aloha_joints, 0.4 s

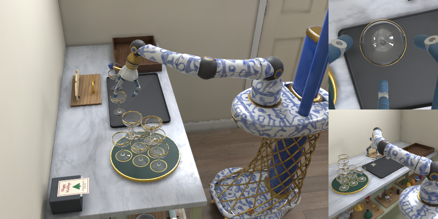R joints -11 78 -85 57 87 75 90, 724 -206 137, 32 -10 -94, -70 -69 -17, 97, tips 0 -57 146, 49 28 147, -48 28 146. Torso joints 586. Camera 923 1262 1135, -22 -77 -60, -96 26 1
[-0.187, 1.366, -1.488, 0.986, 1.520, 1.309, 1.574, 0.68, 0.000, -0.057, 0.146, 0.049, 0.028, 0.147, -0.048, 0.028, 0.146, 0.586]

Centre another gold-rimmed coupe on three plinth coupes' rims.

[-0.162, 1.411, -1.448, 0.946, 1.530, 1.256, 1.588, 0.68, 0.000, -0.057, 0.146, 0.049, 0.029, 0.147, -0.049, 0.028, 0.146, 0.586]
